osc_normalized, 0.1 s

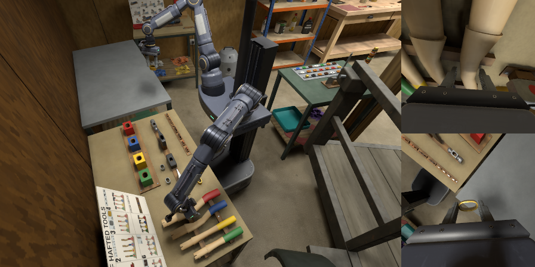R 374 -428 1083, 12 12 -99, 71 -71 0, 46. L 487 448 746, -40 -3 -92, 8 -100 -1, 53. Base. Camera 622 800 1746, -30 -60 -74, -89 45 -1

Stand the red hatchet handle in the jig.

[0.000, 0.000, 0.000, 0.000, 0.000, 0.000, 0.34, 0.002, 0.003, 0.000, 0.000, 0.000, 0.000, 0.77, 0.000, 0.000, 0.000]
